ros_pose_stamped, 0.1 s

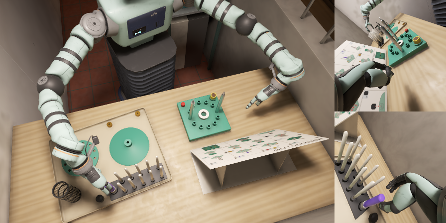R 660 -445 163, 0 0 -100, 98 19 0, 34, tips 13 16 104, 20 62 105, 6 63 105. L 649 270 100, 0 0 -100, -14 99 0, 0, tips 28 -65 80, 24 -89 104, 5 -34 54. Base. Camera 905 -325 1000, -41 22 -89, 49 87 -1
right_pose: {position: {x: 0.6603, y: -0.4454, z: 0.1633}, orientation: {x: -0.638, y: -0.770, z: 0.000, w: 0.001}}
right_gripper: {position: 0.0339}
right_thumb: {thumb_x: 0.0127, thumb_y: 0.0160, thumb_z: 0.1043}
right_index: {index_x: 0.0198, index_y: 0.0623, index_z: 0.1049}
right_middle: {middle_x: 0.0057, middle_y: 0.0625, middle_z: 0.1050}
left_pose: {position: {x: 0.6485, y: 0.2704, z: 0.1002}, orientation: {x: 0.068, y: -0.998, z: -0.001, w: 0.002}}
left_gripper: {position: 0.0000}
left_thumb: {thumb_x: 0.0277, thumb_y: -0.0655, thumb_z: 0.0795}
left_index: {index_x: 0.0240, index_y: -0.0891, index_z: 0.1042}
left_middle: {middle_x: 0.0045, middle_y: -0.0337, middle_z: 0.0535}
base: {forward: 0.0000, left: 0.0000, turn_left: 0.000}

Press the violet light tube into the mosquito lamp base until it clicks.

right_pose: {position: {x: 0.6601, y: -0.4438, z: 0.1634}, orientation: {x: -0.638, y: -0.770, z: 0.000, w: 0.001}}
right_gripper: {position: 0.0342}
right_thumb: {thumb_x: 0.0125, thumb_y: 0.0156, thumb_z: 0.1045}
right_index: {index_x: 0.0198, index_y: 0.0622, index_z: 0.1049}
right_middle: {middle_x: 0.0058, middle_y: 0.0626, middle_z: 0.1050}
left_pose: {position: {x: 0.6484, y: 0.2706, z: 0.1002}, orientation: {x: 0.068, y: -0.998, z: 0.000, w: 0.002}}
left_thumb: {thumb_x: 0.0277, thumb_y: -0.0654, thumb_z: 0.0795}
left_index: {index_x: 0.0242, index_y: -0.0922, index_z: 0.1022}
left_middle: {middle_x: 0.0044, middle_y: -0.0342, middle_z: 0.0539}
base: {forward: -0.0001, left: 0.0000, turn_left: 0.000}
